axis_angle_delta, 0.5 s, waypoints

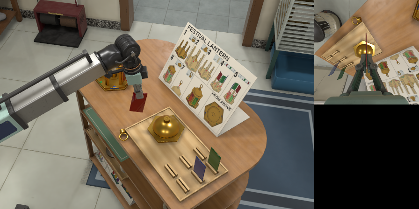R 494 -583 1025, 2 -17 -99, 98 19 -1, 2. Camera -423 -776 2028, 66 9 -75, 16 -99 2

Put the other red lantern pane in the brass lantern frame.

position: 14.7 12.4 3.5; rotation: -0.03 -0.12 0.99 35.1; gripper: 0.0
